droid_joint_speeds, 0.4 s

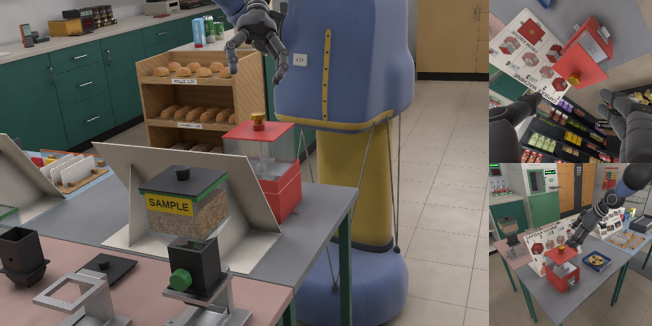R joints 140 21 -105 130 -56 -4 59, 626 114 368, 58 34 -75, -73 62 -28, 100, tips 0 -62 177, 15 60 178, -15 60 178. Torso joints 521. Base. Camera 1725 965 654, -71 -60 -36, -61 79 -9

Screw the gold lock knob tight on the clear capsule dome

[0.00, 0.05, 0.01, 0.07, 0.03, -0.11, -0.10, 0.34, 0.000, 0.000, 0.000, 0.000, 0.000, 0.000, 0.000, 0.000, 0.000, -0.002, 0.000, 0.000, 0.000]
